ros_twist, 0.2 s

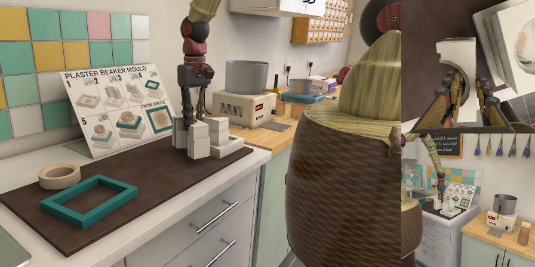R 521 -56 129, 0 0 -100, -47 -88 0, 22. Camera 62 736 403, 46 -83 -32, -87 -49 2

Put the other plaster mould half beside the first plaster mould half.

twist: {linear: {x: -0.010, y: -0.042, z: 0.258}, angular: {x: -0.01, y: 0.02, z: 0.04}}
gripper: {position: 0.001}
